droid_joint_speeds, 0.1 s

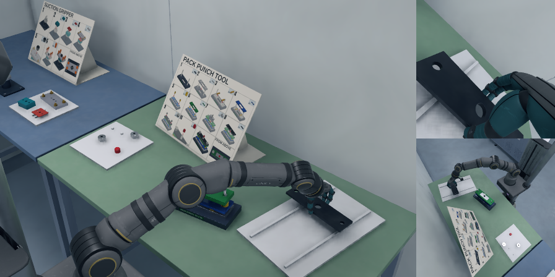R joints 18 56 -16 49 37 41 -35, 666 -241 55, 6 -1 -100, 99 -15 6, 53, tips 12 6 104, 20 72 105, 6 72 105. Torso joints 495. Base. Camera -319 -734 1013, 60 57 -56, 69 -73 -1

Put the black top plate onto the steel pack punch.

[-0.32, -0.90, 0.04, 1.13, -0.12, -0.20, -0.16, 0.53, 0.000, 0.000, 0.000, 0.000, 0.000, 0.000, 0.000, 0.000, 0.000, 0.000, 0.000, 0.000, 0.00]
